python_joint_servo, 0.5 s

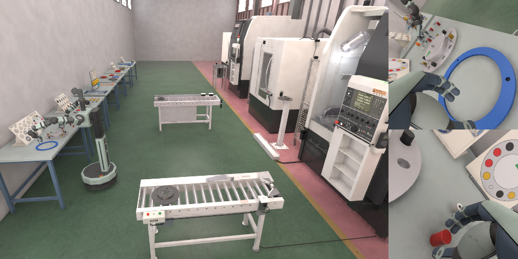R joints 116 52 40 110 34 24 -41, 524 -274 880, 0 1 -100, 100 0 0, 32, tips 13 16 105, 20 62 105, 5 61 106, -9 34 55. L joints 123 46 19 62 26 -75 -138, 503 406 968, -1 -1 -100, 0 100 -1, 41, tips 13 -12 104, 20 -66 105, 5 -67 105, -8 -34 56. Torso joints 739. Base. Camera -1120 3157 2307, -12 -91 -41, -99 12 1
right.servo_j([2.029, 0.902, 0.699, 1.925, 0.601, 0.411, -0.707])
right.gripper.move(0.032)
right.move_thumb(0.013, 0.016, 0.105)
right.move_index(0.020, 0.062, 0.105)
right.move_middle(0.005, 0.061, 0.106)
right.move_ring(-0.009, 0.034, 0.055)
left.servo_j([2.147, 0.804, 0.328, 1.075, 0.456, -1.309, -2.415])
left.gripper.move(0.041)
left.move_thumb(0.013, -0.012, 0.104)
left.move_index(0.020, -0.066, 0.105)
left.move_middle(0.005, -0.067, 0.105)
left.move_ring(-0.008, -0.034, 0.056)
torso.move(0.739)
base.move(0.000, 0.000, 0.000)

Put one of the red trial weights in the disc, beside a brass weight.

right.servo_j([2.018, 0.902, 0.695, 1.924, 0.587, 0.420, -0.713])
right.gripper.move(0.024)
right.move_thumb(0.013, 0.023, 0.105)
right.move_index(0.020, 0.057, 0.105)
right.move_middle(0.005, 0.055, 0.106)
right.move_ring(-0.008, 0.034, 0.055)
left.gripper.move(0.042)
left.move_middle(0.005, -0.066, 0.105)
left.move_ring(-0.008, -0.034, 0.055)
